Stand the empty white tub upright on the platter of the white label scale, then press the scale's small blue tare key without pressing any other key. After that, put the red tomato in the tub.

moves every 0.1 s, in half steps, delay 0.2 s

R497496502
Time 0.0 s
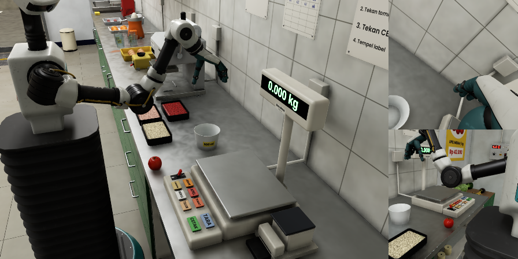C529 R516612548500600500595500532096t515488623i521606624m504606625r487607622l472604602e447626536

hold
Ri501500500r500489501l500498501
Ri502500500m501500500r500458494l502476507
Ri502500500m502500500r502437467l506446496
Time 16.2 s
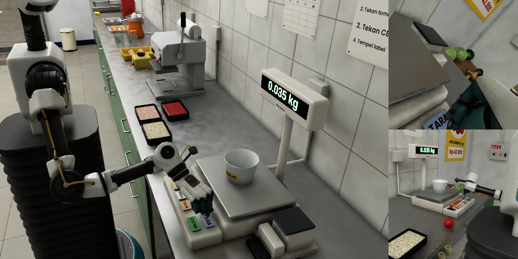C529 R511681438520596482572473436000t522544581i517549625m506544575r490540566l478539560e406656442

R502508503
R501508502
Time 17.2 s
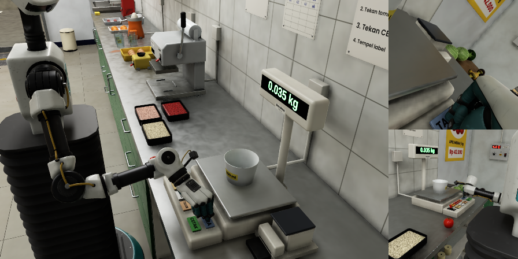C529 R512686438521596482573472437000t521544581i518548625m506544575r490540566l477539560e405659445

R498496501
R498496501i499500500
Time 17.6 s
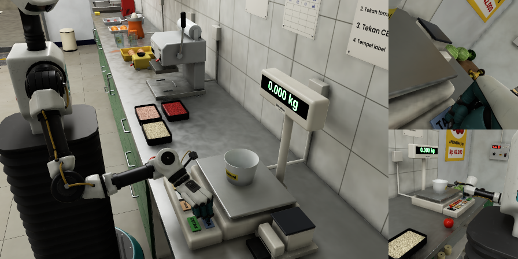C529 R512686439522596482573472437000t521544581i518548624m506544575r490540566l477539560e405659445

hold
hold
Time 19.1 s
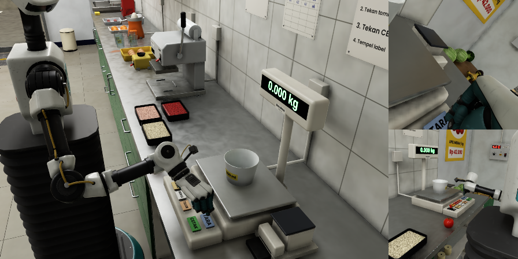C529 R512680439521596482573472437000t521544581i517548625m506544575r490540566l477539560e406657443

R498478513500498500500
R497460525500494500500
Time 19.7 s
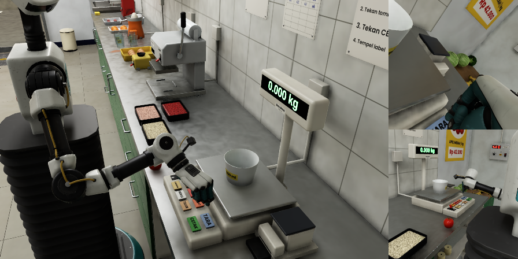C529 R511672444522596483577472442000t521544581i517548625m506544575r490540566l477539560e408656442

R489468593499462506500
R488478592499460506500
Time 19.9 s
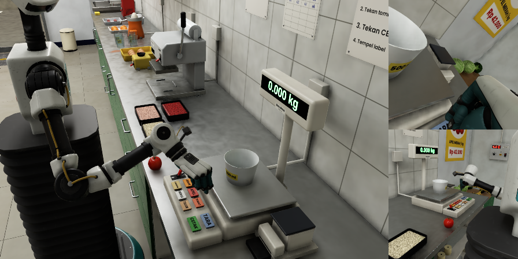C529 R510667452521596484583474450000t521544581i517548625m506544575r490540566l477539560e409656443

R488484592500460504500
R487486590500460504500
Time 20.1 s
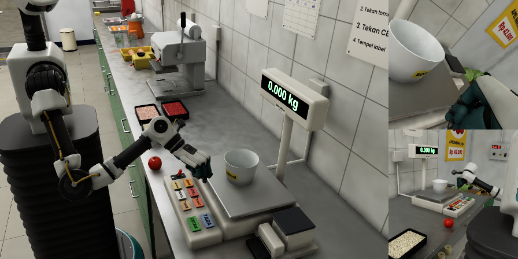C529 R509664462522597487589475462000t521544581i517548625m506544575r490540566l477539560e410659448

R487486590499460506500
R485488587499460506500
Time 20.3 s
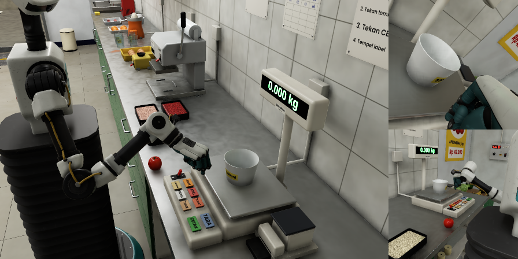C529 R508663471522597490594476475000t521544581i517548625m506544575r490540566l477539560e411662452

R483490583499460506500
R479492576499462506500
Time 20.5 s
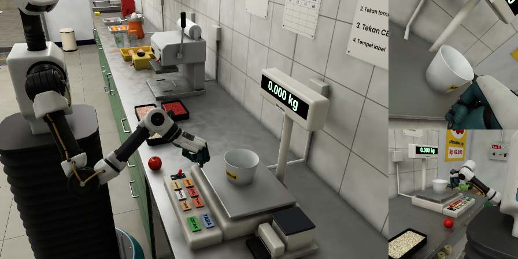C529 R507662480521597492597478488000t521544581i517548625m506544575r490540566l477539560e412665459

R475494570499462506500
R470498566500460507500
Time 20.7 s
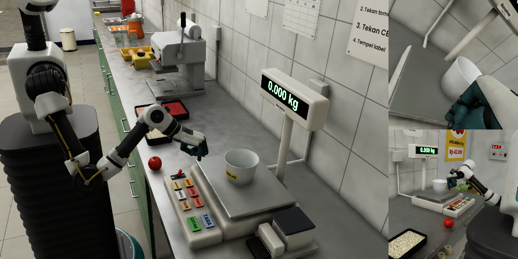C529 R505662488520598494598480502000t521544581i517548625m506544575r490540566l477539560e413668465

R466502559500460507500
R463504554500460504500
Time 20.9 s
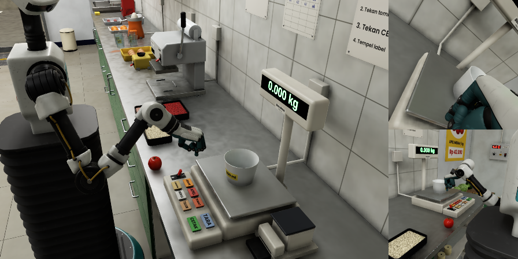C529 R503661494519598496597482515000t521544581i517548625m506544575r490540566l477539560e413669470

R458506550500460504500
R456508546499460506500
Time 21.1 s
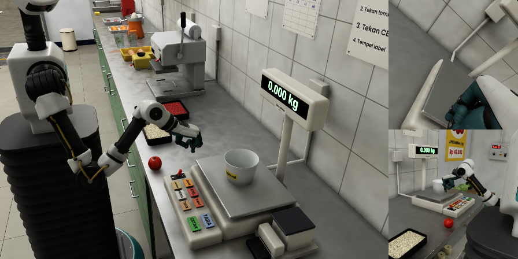C529 R499662500517599498595484528000t521544581i517548625m506544575r490540566l477539560e413670472

R451512539499462506500
R448516534499462506500
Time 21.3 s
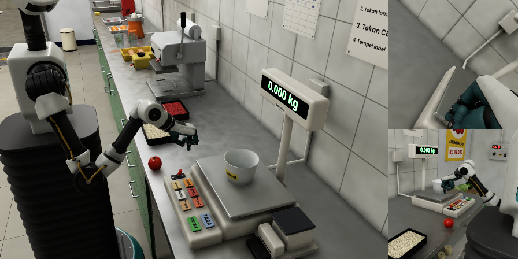C529 R495663505516599500590486541000t521544581i517548625m506544575r490540566l477539560e411671471

R444516527500460507500
R442518524500460507500
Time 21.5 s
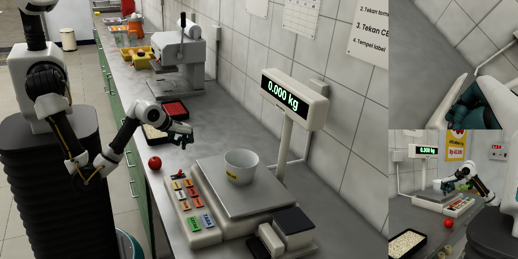C529 R490664509514599502584487553000t521544581i517548625m506544575r490540566l477539560e410671471

R441520522500462507500
R442520524499462506500
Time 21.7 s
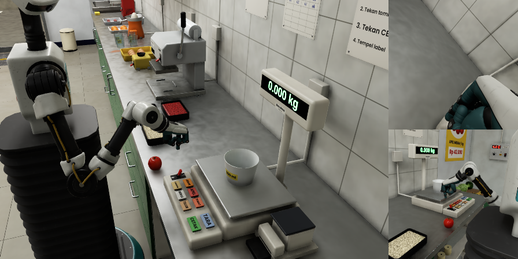C529 R484666511511599503576490564000t521544581i517548625m506544575r490540566l477539560e407671467

R446520526499464506500
R449518527500466504500
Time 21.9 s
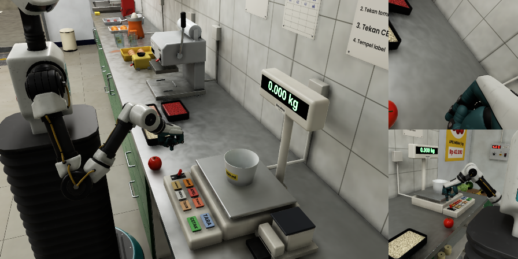C529 R478669513508600504567492574000t521544581i517548625m506544575r490540566l477539560e404669462

R450520529500470504500
R455518530500474504500
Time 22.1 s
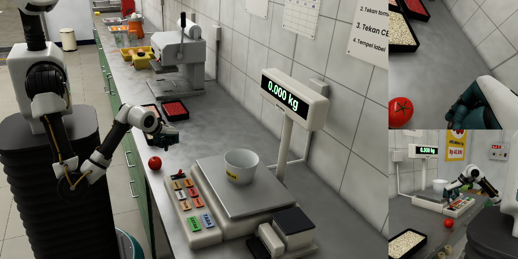C529 R473671515506600504557493582000t521544581i517548625m506544575r490540566l477539560e402669459

R459520532500478504500
R465518531499480503500
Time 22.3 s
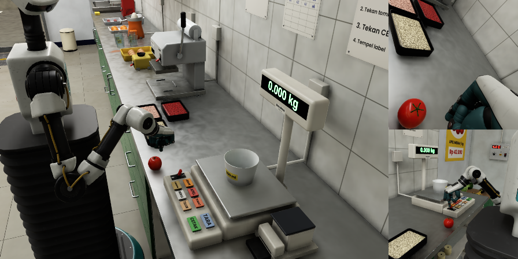C529 R469672517505600505551493586000t521544581i517548625m506544575r490540566l477539560e400670459

R472514527498486501500
R479510523498490501500
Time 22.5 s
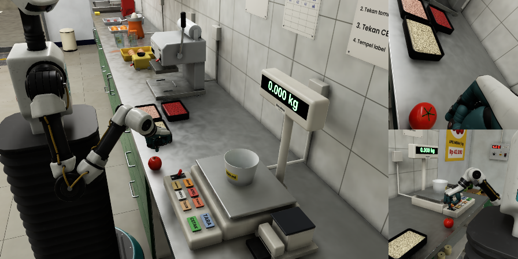C529 R464675521503600505542494591000t521544581i517548625m506544575r490540566l477539560e397672464

R488504515
R495500508
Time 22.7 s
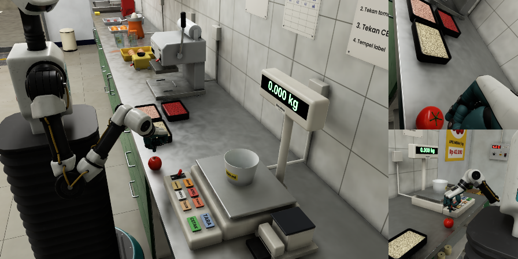C529 R461677523503600505538494592000t521544581i517548625m506544575r490540566l477539560e395675470

hold
hold
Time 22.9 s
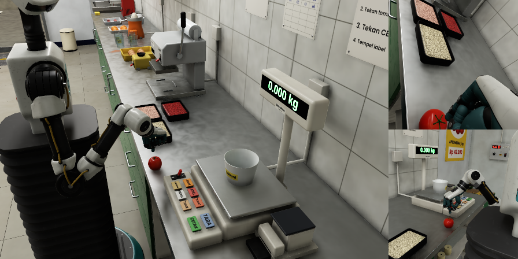C529 R460677524502600505536495593000t521544581i517548625m506544575r490540566l477539560e394676475

R499498503
hold
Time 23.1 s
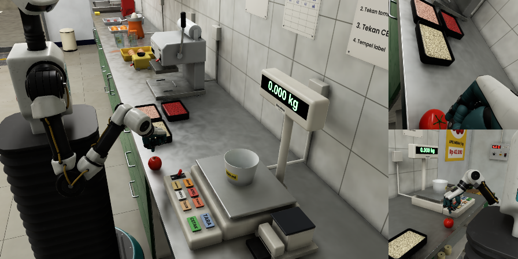C529 R460677524502600505536495593000t521544581i517548625m506544575r490540566l477539560e393676475

R499500503
R499500503
R499500503
hold
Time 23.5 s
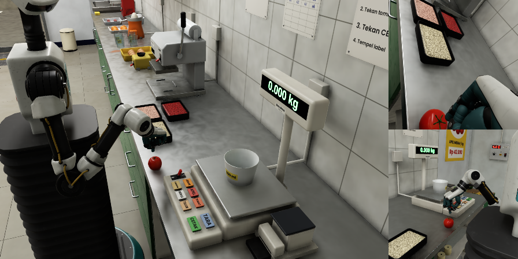C529 R460678524502600505536495593000t521544581i517548625m506544575r490540566l477539560e393677475

hold
Rt500500502i500503501
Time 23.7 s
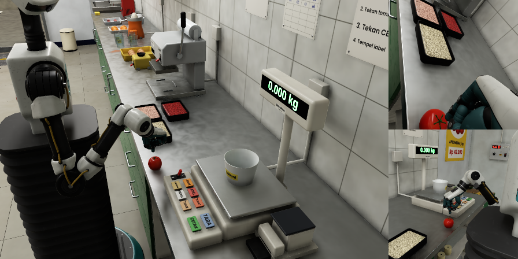C529 R460678524502600505536495593000t521544581i517548625m506544575r490540566l477539560e393677475

Rt499498518i498517504
Rt496481538i497537504
Rt495458539i498548499l501500500
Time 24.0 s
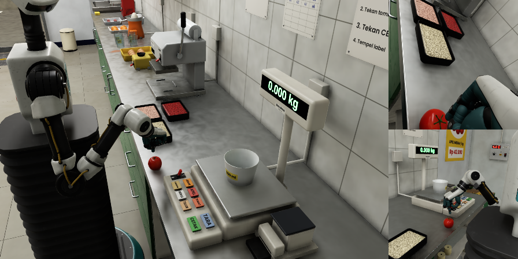C529 R460678524502600505536495593000t521544582i517550625m506544575r490540566l477539560e393677475

Rt495449522i500539495
Ri501522495l501500500
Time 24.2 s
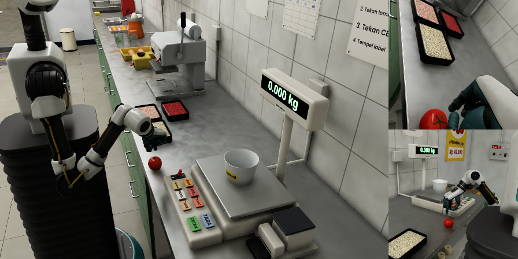C529 R460678524502600505536495593010t519535611i515575629m506544575r490540566l477539560e393677475

hold
Rt500493499
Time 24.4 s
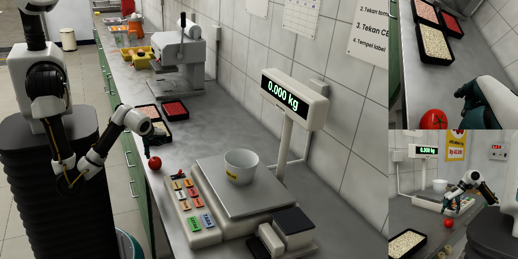C529 R460678524502600505536495593058t516499625i515600626m506544575r490540566l478539560e393677475

hold
hold
R500514504t500510502i500490501
